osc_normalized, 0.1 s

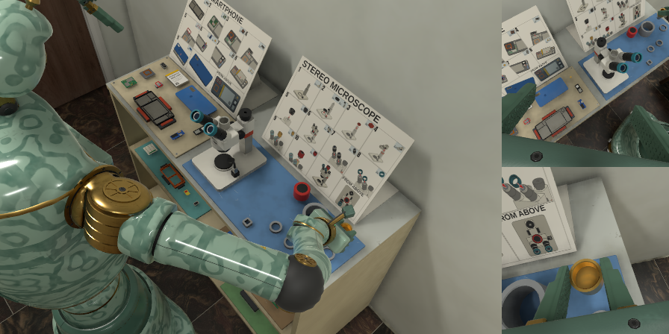R 502 -487 87, 71 -19 -67, -25 -97 0, 34. L 453 175 496, 40 -46 -80, -85 -50 -14, 110. Base. Camera -123 -657 1139, 48 37 -80, 61 -79 0

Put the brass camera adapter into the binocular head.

[0.002, 0.015, 0.030, 0.000, 0.000, 0.000, 1.00, 0.000, 0.000, 0.000, 0.000, 0.000, 0.000, -1.00, 0.000, 0.000, 0.000]
